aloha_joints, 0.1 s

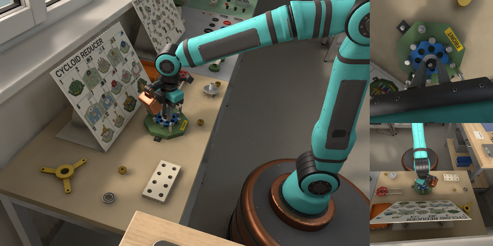R joints -3 4 114 0 61 -56, 654 26 779, -1 0 -100, -85 52 1, 23. Camera 461 851 1465, 11 -76 -64, -97 -23 10
[-0.044, 0.076, 1.997, -0.001, 1.073, -0.980, 0.21]

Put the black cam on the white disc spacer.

[-0.044, 0.075, 1.999, 0.000, 1.065, -0.982, 0.00]
